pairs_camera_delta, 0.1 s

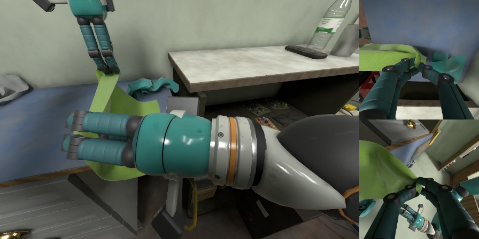R -113 15 155, -96 -7 25, -24 -14 -96, 0, tips 0 -5 146, 12 3 147, -12 3 147. L -168 -130 310, 0 76 65, -24 -63 74, 0, tips 0 4 146, 12 -8 147, -12 -7 148. Base. Head 0 40. Camera 1053, 0 -77 -64

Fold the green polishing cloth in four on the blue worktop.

R: position x=-27 y=+1 z=-9 rotation rx=+0.0 ry=+0.0 rz=+0.2 thumb thumb_x=+0 thumb_y=+22 thumb_z=-12 index index_x=+0 index_y=-18 index_z=-9 middle middle_x=+0 middle_y=-15 middle_z=-8 | L: position x=-27 y=+1 z=-6 rotation rx=+0.2 ry=-0.2 rz=+0.0 thumb thumb_x=+0 thumb_y=-19 thumb_z=-11 index index_x=+0 index_y=+16 index_z=-7 middle middle_x=+0 middle_y=+19 middle_z=-9
